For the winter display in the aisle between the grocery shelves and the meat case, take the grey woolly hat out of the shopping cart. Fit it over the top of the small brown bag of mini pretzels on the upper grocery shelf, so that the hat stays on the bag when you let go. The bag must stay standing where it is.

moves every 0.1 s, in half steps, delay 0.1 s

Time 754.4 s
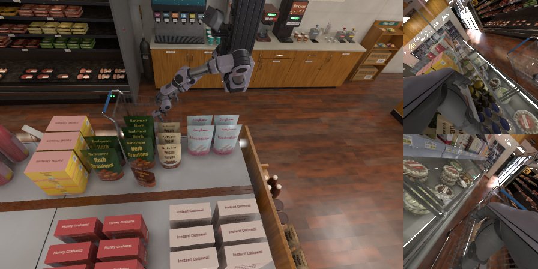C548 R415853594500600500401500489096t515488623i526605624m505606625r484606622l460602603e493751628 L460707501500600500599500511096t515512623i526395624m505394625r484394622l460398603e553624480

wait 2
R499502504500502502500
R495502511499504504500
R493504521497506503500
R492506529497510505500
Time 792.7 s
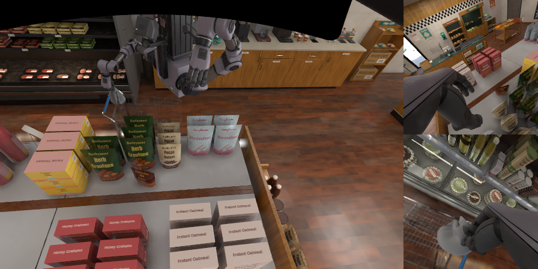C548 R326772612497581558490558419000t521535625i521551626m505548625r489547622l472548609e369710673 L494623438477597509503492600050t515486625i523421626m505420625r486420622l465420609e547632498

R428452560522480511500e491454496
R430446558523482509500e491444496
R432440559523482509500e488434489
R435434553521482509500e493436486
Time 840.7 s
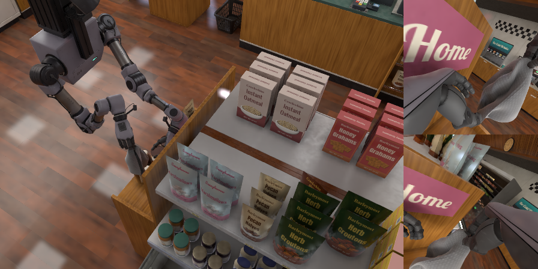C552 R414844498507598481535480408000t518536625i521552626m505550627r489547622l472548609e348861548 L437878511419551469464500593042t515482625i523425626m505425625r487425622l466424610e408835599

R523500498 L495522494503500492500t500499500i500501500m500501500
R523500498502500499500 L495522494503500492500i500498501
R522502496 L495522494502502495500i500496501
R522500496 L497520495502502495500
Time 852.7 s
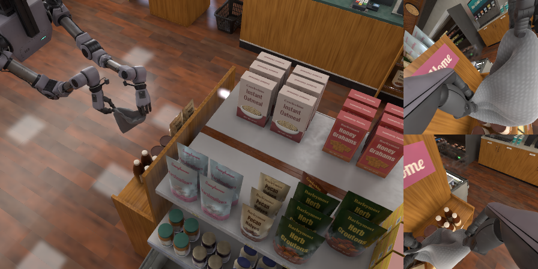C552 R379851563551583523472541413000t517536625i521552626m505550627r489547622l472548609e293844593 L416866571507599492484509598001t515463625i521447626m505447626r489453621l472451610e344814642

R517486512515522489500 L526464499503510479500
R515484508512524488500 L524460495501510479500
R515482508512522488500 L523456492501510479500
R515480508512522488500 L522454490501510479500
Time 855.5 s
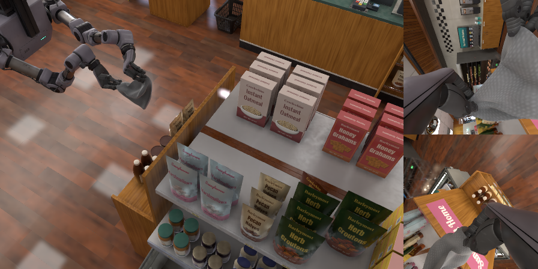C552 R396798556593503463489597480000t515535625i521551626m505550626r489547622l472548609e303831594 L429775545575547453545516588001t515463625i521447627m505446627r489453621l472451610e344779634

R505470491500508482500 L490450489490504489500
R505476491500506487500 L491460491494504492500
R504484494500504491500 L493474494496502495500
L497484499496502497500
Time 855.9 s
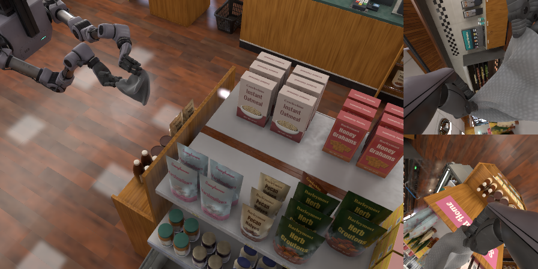C552 R397792554591494459498598481000t515535625i521551626m505550626r489547622l472548609e304830594 L427765543577539449548518586001t515462625i521447627m505446627r489453621l472451610e344776634

R499498498499500498500
hold
hold
hold
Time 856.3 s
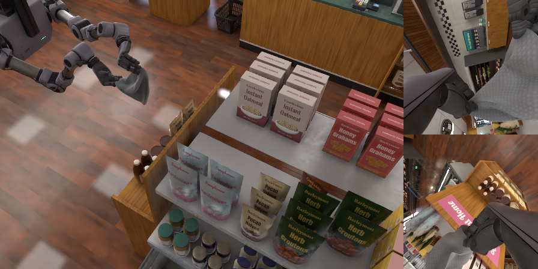C552 R397791554590491458501598481000t515535625i521551626m505550626r489547622l472548609e304830593 L427763542577537448549518585001t515462625i521447627m505446627r489453621l472451610e344776634

hold
R501500502
L502500499
hold
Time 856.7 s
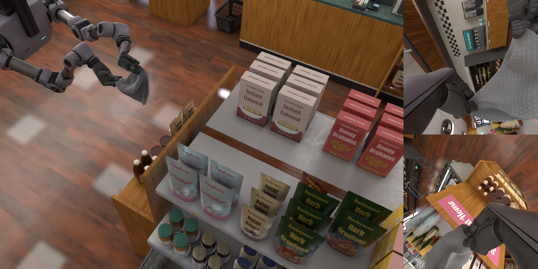C552 R397791554590491458501598481000t515535625i521551626m505550626r489547622l472548609e304830593 L427763542577537448549518585001t515462625i521447627m505446627r489453621l472451610e344776634

hold
hold
hold
hold
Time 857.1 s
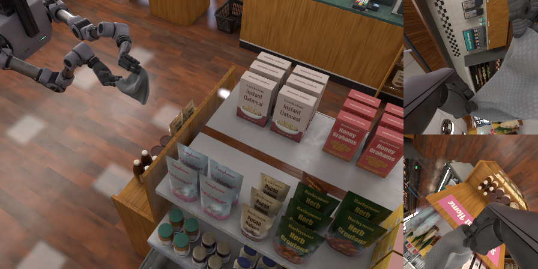C552 R397791554590491458500598481000t515535625i521551626m505550626r489547622l472548609e304830594 L427763542577537448549518585001t515462625i521447627m505446627r489453621l472451610e344775634

hold
hold
hold
hold
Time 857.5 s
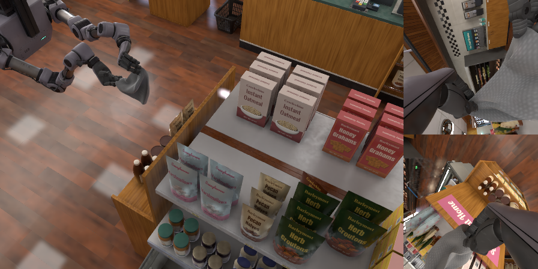C552 R397791554590491458501598481000t515535625i521551626m505550626r489547622l472548609e304830594 L427763542577537448549518585001t515462625i521447627m505446627r489453621l472451610e344775634

hold
hold
hold
hold
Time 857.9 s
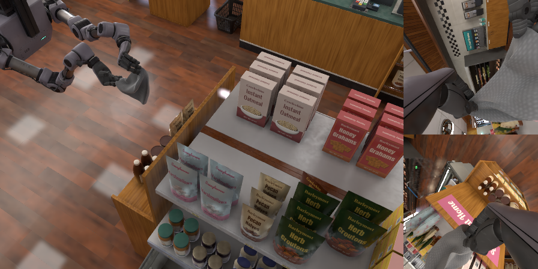C552 R397791554590491458501598481000t515535625i521551626m505550626r489547622l472548609e304830594 L427763542577537448549518585001t515462625i521447627m505446627r489453621l472451610e344775634

hold
hold
hold
hold
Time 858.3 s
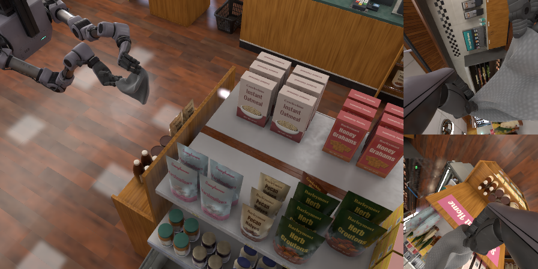C552 R397791554590491458501598481000t515535625i521551626m505550626r489547622l472548609e304830594 L427763542577537448549518585001t515462625i521447627m505446627r489453621l472451610e344775634

hold
hold
hold
hold
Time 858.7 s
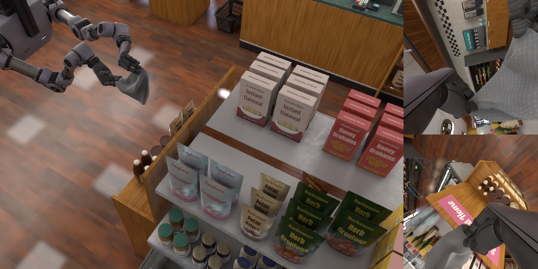C552 R397791554590491458501598481000t515535625i521551626m505550626r489547622l472548609e304830594 L427763542577537448549518585001t515462625i521447627m505446627r489453621l472451610e344775634

hold
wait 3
R500488500 L498488501499500498500
R500476500499500498500 L496474500496500497500
R498460501500502496500 L493458499494500496500
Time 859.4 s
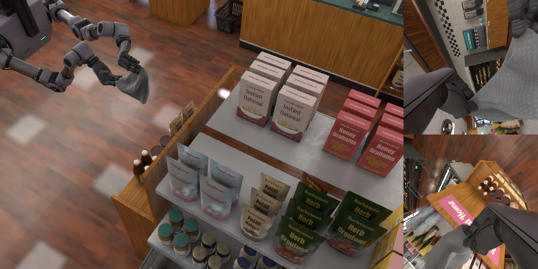C552 R397789554590491458501598481000t515535625i521551626m505550626r489547622l472548609e304830593 L427762543577536448549518585001t515462625i521447627m505446627r489453621l472451610e344775634

R497450504500502496500 L491450500494502496500
R496434506499500494500 L489436501493502494500
R494424505501500493500 L487424501490502493500
R490420507501502493500 L484420503489502492500
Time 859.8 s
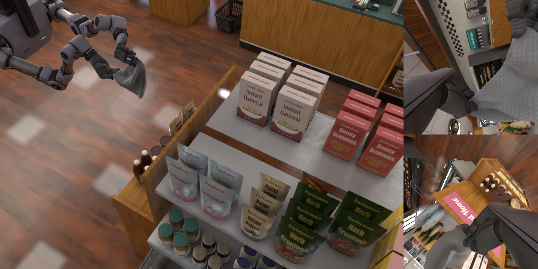C552 R397777555590488457504598481000t515535625i521551626m505550626r489547622l472548609e308825592 L425750542578531445551521584001t515462625i521446627m505446627r489453621l472451610e344771634

R490420507501502493500 L482420504489502492500
R487420510501500493500 L478420506490504493500
R485420509499500494500 L477418507489504494500
R481422511499502494500 L477422508489502494500
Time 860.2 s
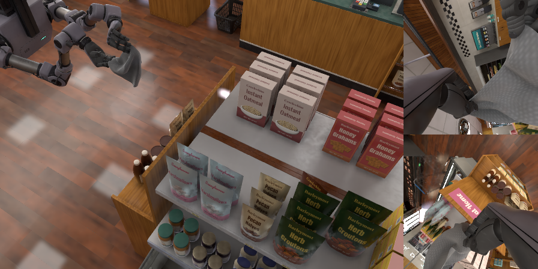C552 R394760556589484457509598482000t515535625i521551626m505550626r489547622l472548609e312814589 L421732543578523441554525581001t515462625i521446627m505446627r489453621l472451610e343765635

R480420514501502493500 L475422507489502492500
R478422515501500493500 L472422506489504492500
R476422515499500494500 L473422508489504492500
R474428515499502494500 L472424511490504493500
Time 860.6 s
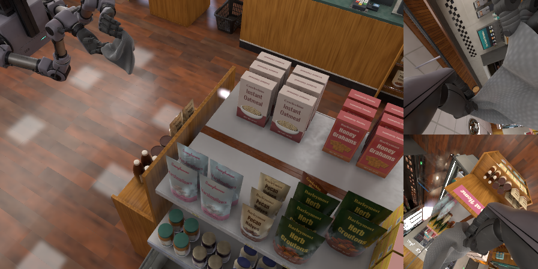C552 R389743559587480456514597482000t515535625i521551626m505550626r489547622l472548609e315804588 L415715545578514438557528577001t515462625i521446627m505446627r489453621l472451610e342759636

R473428517501502493500 L470426512490504493500
R475438516501500493500 L472438511493504494500
R478450515 L476448509493502494500
R483464510499500498500 L483460506494502496500
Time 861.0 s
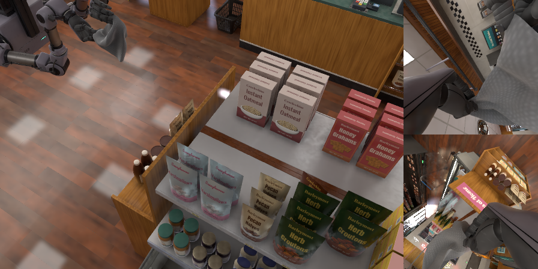C552 R383728563586476455518597482000t515535625i521551626m505550626r489547622l472548609e318791587 L408699547576506436560530574001t515462625i521446627m505445627r489453621l472451610e340752637

R487474506499500498500 L486472504496502497500
R493486503501500497500 L493486503
R498496501 L497496499499500498500
hold
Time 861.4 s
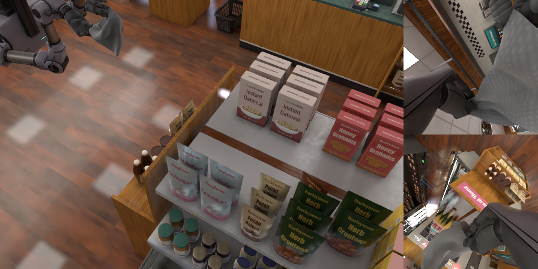C552 R382724564586475455519597482000t515535625i521551626m505550626r489547622l472548609e318789587 L407695548576504435561531573001t515462625i521446627m505445627r489453621l472451610e339750638

hold
hold
B501500500
B505500500
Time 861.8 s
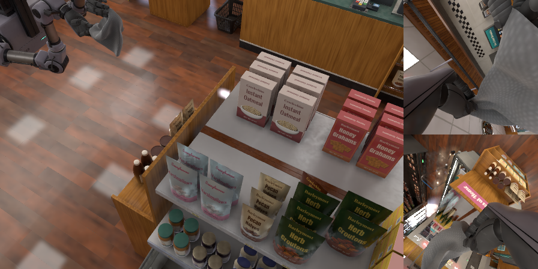C552 R382724564586475455519597482000t515535625i521551626m505550626r489547622l472548609e318789586 L407695548576503435561531573001t515462625i521446627m505445627r489453621l472451610e339750638

B510500500
B515500500
B521500500
B527500499
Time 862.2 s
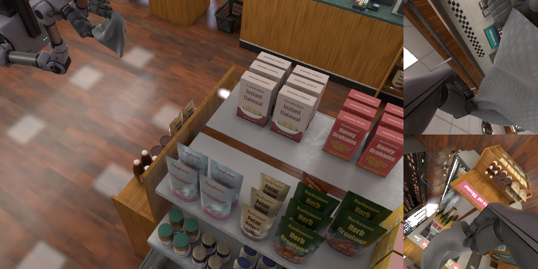C552 R386724562586475455519597482000t515535625i521551626m505550626r489547622l472548609e321789585 L411695545576503435561531573001t515462625i521446627m505445627r489453621l472451610e342750636

B532500499
B537500499
B542500500
B547500500
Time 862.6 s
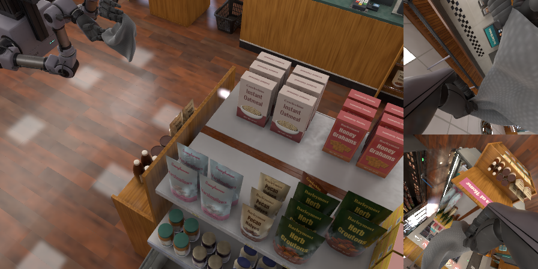C552 R398724555586475455519597482000t515535625i521551626m505550626r489547622l472548609e332789579 L423695538576503435561531573001t515462625i521446627m505445627r489453621l472451610e354750629

B551500499
B555499499
B559499499
B561500499
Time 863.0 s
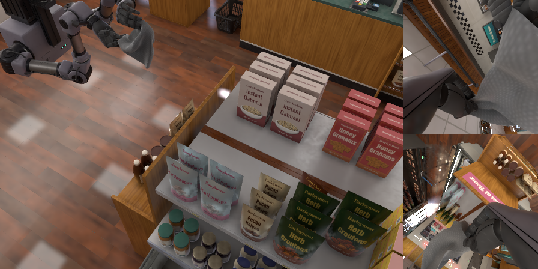C552 R418724544586475455519596482000t515535625i521551626m505550626r489547622l472548609e351789568 L443695527576503435561531573001t515462625i521446627m505445627r489453621l472451610e373750619

B565500499
B569500499
L500498500 B570500499
B572500499
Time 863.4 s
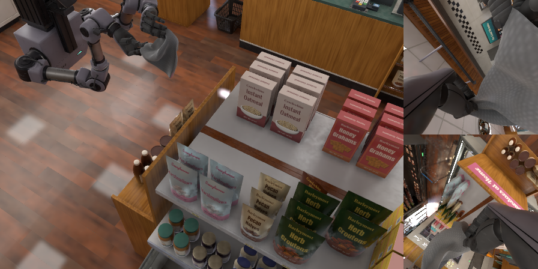C552 R442724530585475455519596482000t515535625i521551626m505550626r489547622l472548609e375789555 L467695513576503435561531573001t515462625i521446627m505445627r489453621l472451610e397750606

B574499499
B575499498
B574500498
B577500499
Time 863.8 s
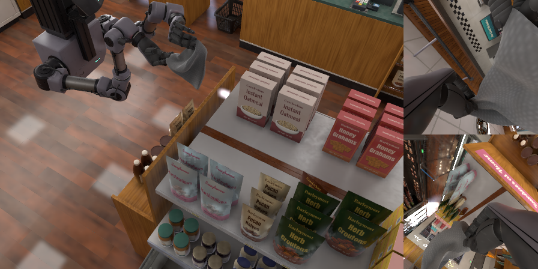C552 R469725514585475454519597482000t515535625i521551626m505550626r489547622l472548609e402789539 L494696497575503434562531572001t515462625i521446627m505445627r489453621l472451610e424750590

B575500499
B574499499
B574500499
B573500499
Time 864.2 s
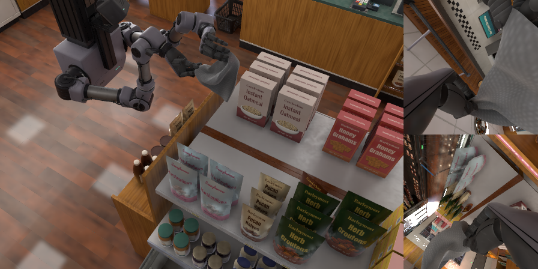C552 R497724498585475454519597482000t515535625i521551626m505550626r489547622l472548609e430789524 L522695481575503434562531572001t515462625i521446627m505445627r489453621l472451610e452750574

B570500499
B568499499
B565499499
B562500499
